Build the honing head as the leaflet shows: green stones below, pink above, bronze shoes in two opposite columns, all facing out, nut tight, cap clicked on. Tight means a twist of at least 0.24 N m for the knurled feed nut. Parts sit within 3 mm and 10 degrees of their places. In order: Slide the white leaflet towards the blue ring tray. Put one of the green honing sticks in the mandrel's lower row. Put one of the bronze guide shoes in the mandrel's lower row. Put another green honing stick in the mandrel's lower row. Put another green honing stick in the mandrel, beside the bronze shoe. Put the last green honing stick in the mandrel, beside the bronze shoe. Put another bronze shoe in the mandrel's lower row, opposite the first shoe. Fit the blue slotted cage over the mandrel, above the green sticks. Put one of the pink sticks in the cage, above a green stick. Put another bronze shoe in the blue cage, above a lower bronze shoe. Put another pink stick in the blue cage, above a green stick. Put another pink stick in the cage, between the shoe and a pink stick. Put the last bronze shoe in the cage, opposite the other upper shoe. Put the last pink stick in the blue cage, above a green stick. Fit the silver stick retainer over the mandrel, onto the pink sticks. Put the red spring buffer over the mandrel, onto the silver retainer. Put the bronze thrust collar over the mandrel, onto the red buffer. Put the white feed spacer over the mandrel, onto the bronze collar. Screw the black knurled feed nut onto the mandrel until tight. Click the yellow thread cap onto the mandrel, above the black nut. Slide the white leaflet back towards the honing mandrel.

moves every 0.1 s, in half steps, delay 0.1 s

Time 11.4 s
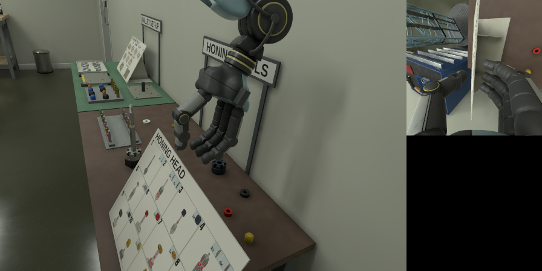C529 R499567364458588479579547540030t500473676i530525678m500525678r470525678e423457371

hold
hold
Rt500499500i500501501r500501501
Rt500490503i500515504m500509503r500515504
Rt500469507i500545504m500529506r500542505
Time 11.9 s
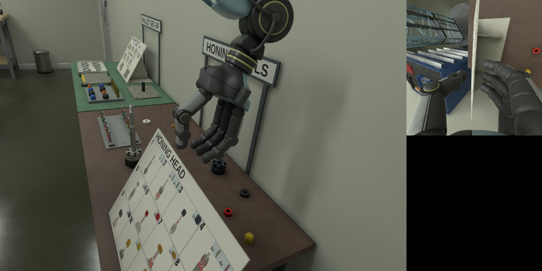C529 R499567364458588479579547540030t500472676i530526678m500525678r470526678e423457371

Rt500449504i500578491m500551503r500574493
Rt500445498i500581477m500553498r500580478
Rt500460494m500537495r500558475
Rt500479494m500519495
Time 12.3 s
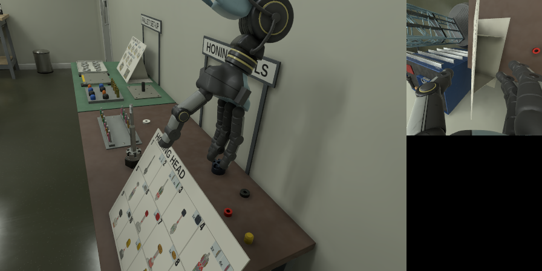C529 R499567364458588479579547540118t500430682i530598675m500571683r470594676e423457371

Rt500490496i500509492r500512491
hold
R499498502t500499499m500499500
R494494509502498496500t500504499m500495500
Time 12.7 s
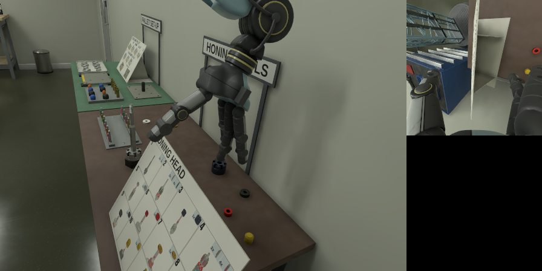C529 R499567364458588479579547540152t500409677i530622660m500590678r470624658e423457371

R490488520503494493500t500508500m500492500
R477476540504486484500t500509499m500490499
R466468562505476478500t500510499m500490499
R454464585507468473500t500509499m500490499
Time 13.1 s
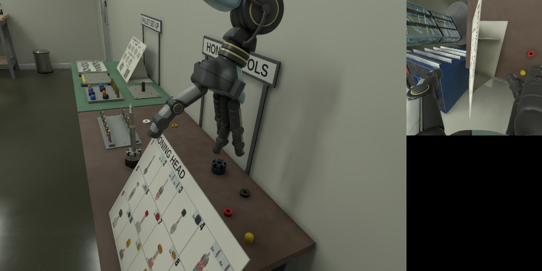C529 R497565368465591478579541545142t500416676i530620661m500581679r470623659e417452373

R445468603508462471500t500508500m500490500
R441476614509456471500t500507500m500490500
R436482621509454473500t500506500m500489500
R435492622508452475500t500507500m500489500
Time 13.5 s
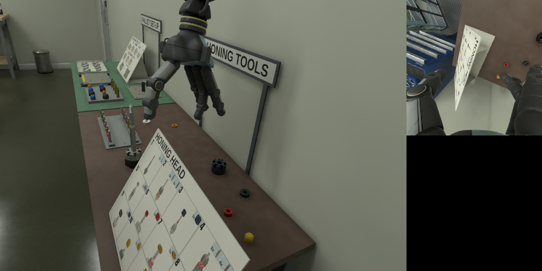C529 R486559389491597478570522568120t500426676i530620661m500569678r470623659e395436376

R437500623508452480500t500508499m500488500
R437506623508452481500t500508500m500488501e445476501
R438512621508454481500t500508500m500488500
R436516621507454483500t500508500m500488500
